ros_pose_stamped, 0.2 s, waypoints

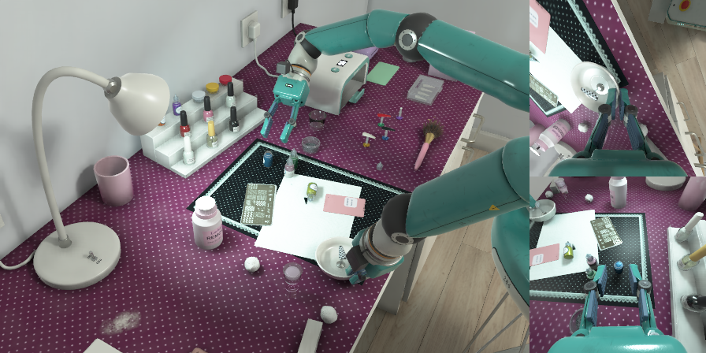R 499 -563 70, 52 63 -57, 77 -64 -1, 36. L 461 -159 34, 6 -37 -93, -16 91 -38, 4. Camera 780 390 777, -20 -74 -65, -97 25 1
right_pose: {position: {x: 0.4988, y: -0.5627, z: 0.0699}, orientation: {x: -0.804, y: -0.373, z: -0.418, w: 0.199}}
right_gripper: {position: 0.0360}
left_pose: {position: {x: 0.4606, y: -0.1593, z: 0.0339}, orientation: {x: -0.086, y: 0.978, z: -0.190, w: 0.016}}
left_gripper: {position: 0.0042}

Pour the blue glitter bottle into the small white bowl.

right_pose: {position: {x: 0.5103, y: -0.5503, z: 0.0440}, orientation: {x: -0.802, y: -0.378, z: -0.419, w: 0.195}}
left_pose: {position: {x: 0.4605, y: -0.1586, z: 0.0339}, orientation: {x: -0.086, y: 0.978, z: -0.188, w: 0.018}}
left_gripper: {position: 0.0000}
